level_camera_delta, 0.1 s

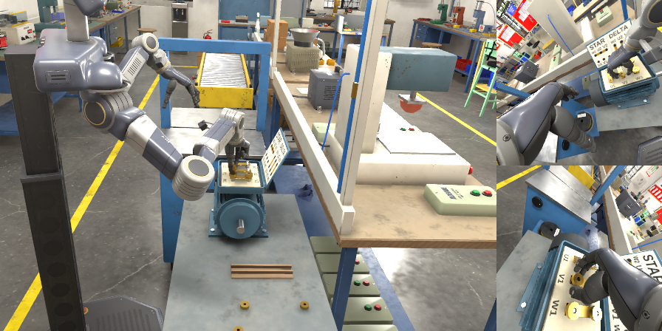R -25 636 1363, -1 100 -2, 19 2 98, 31, tips 15 24 125, 24 70 126, 7 70 125, -10 39 63, -21 39 58. L -219 450 1462, 0 100 0, -93 0 -37, 96, tips 15 12 123, 21 -106 124, 4 -106 125, -13 -107 122, -28 -104 102. Base. Camera 1631, 2 42 91, 100 -5 0

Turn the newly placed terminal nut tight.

R501499501501451500501t500500500i500500500m500500500r500500501l500500501 L500500500500500500500 B500500500
